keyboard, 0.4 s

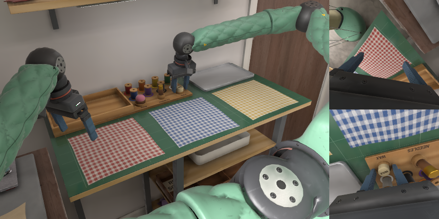R 45 541 1067, -9 98 16, -88 0 -47, 46. L -263 447 633, 14 99 9, -86 8 50, 110. Base. Camera 574, -2 52 85, 100 4 0

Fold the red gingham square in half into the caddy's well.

L> a3 r3 w17 k1 e11 j3
